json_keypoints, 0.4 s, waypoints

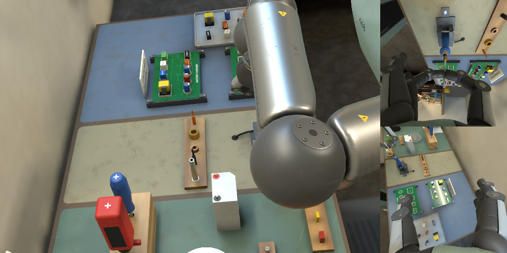R 476 -393 1139, 36 65 -67, 93 -33 17, 126, tips 0 -75 145, 23 74 147, 0 74 147, -23 74 147. L 336 -19 991, -9 -40 -91, 98 -21 -1, 0, tips 0 11 129, 23 -78 145, 0 -5 131, -23 -78 145. Camera 454 727 1692, 4 -70 -72, -99 8 -13
{"right": {"points": [433.2, -471.4, 1219.6, 408.6, -368.8, 1126.8, 544.1, -417.5, 1152.2], "thumb": [0.0, -75.3, 145.1], "index": [23.0, 73.6, 146.7], "middle": [0.0, 73.6, 146.7], "ring": [-23.0, 73.6, 146.7]}, "left": {"points": [347.4, 28.8, 1099.9, 346.0, -21.5, 990.5, 326.5, -17.4, 990.7], "thumb": [0.0, 10.6, 128.5], "index": [23.0, -77.8, 145.4], "middle": [0.0, -5.1, 130.5], "ring": [-23.0, -77.9, 145.3]}}

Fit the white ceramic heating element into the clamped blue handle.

{"right": {"points": [433.1, -471.3, 1219.7, 408.7, -368.8, 1126.8, 544.0, -417.5, 1152.3]}, "left": {"points": [348.2, 29.9, 1090.5, 345.5, -21.2, 981.5, 325.9, -17.1, 981.8], "thumb": [0.0, 5.1, 125.4], "index": [23.0, -77.7, 145.4], "middle": [0.0, 4.2, 125.2], "ring": [-23.0, -77.8, 145.3]}}
